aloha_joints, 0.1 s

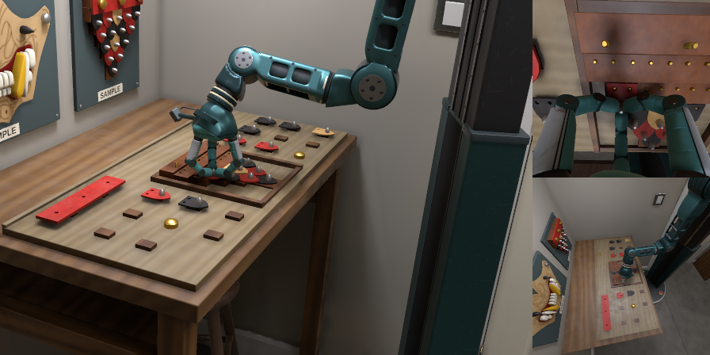R joints 14 -2 100 32 -74 125, 414 -23 34, 0 0 -100, -78 -63 0, 8, tips 0 -12 135, 11 6 135, -11 6 135. Torso joints 811. Base. Camera 329 1295 601, -2 -92 -39, -100 -1 7
[0.238, -0.031, 1.740, 0.563, -1.290, 2.182, 0.05, 0.000, -0.012, 0.135, 0.011, 0.006, 0.135, -0.011, 0.006, 0.135, 0.811, 0.000, 0.000, 0.000]

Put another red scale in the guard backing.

[0.237, -0.032, 1.737, 0.564, -1.286, 2.179, 0.09, 0.000, -0.015, 0.135, 0.013, 0.007, 0.135, -0.013, 0.007, 0.135, 0.811, 0.000, 0.000, 0.001]
